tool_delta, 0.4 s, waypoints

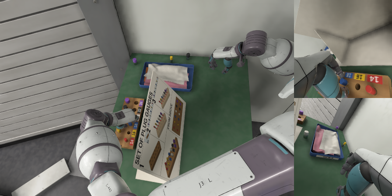R 268 857 689, 1 100 1, -74 0 67, 36, tips 21 29 154, 30 86 154, 6 86 154. L -214 896 421, -5 98 21, -86 7 -51, 15, tips 21 -33 153, 23 -82 155, 9 -54 86. Base. Camera 945, -12 84 53, 99 14 0

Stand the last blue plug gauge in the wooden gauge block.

R500500500t500500499i500500500m500500500 L499499495500500500502t500502500i500500500m500501505 B500500500
